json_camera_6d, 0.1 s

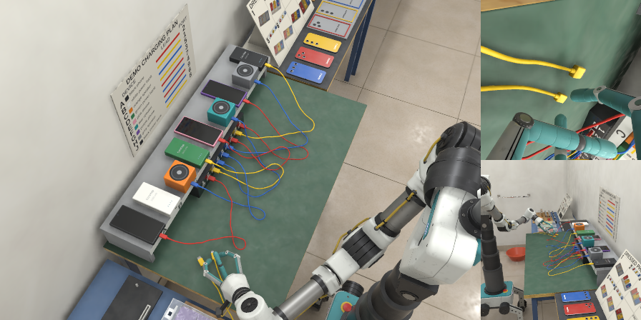R -75 317 1428, -38 -27 88, -29 -87 -40, 49, tips 0 53 154, 17 10 199, -17 10 200. Base. Camera 1385, -1 -55 -83
{"arm": {"position": [-0.075, 0.317, 1.428], "rotation": [-0.876, 0.410, -0.255, -0.292, -0.870, -0.397], "gripper": 0.049, "thumb": [0.000, 0.053, 0.154], "index": [0.017, 0.010, 0.199], "middle": [-0.017, 0.010, 0.200]}, "base": [0.000, 0.000, 0.000]}

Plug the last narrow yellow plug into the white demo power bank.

{"arm": {"position": [-0.080, 0.317, 1.446], "rotation": [-0.876, 0.409, -0.254, -0.293, -0.871, -0.393], "gripper": 0.049, "thumb": [0.000, 0.053, 0.154], "index": [0.017, 0.010, 0.199], "middle": [-0.017, 0.010, 0.200]}, "base": [0.000, 0.000, 0.000]}
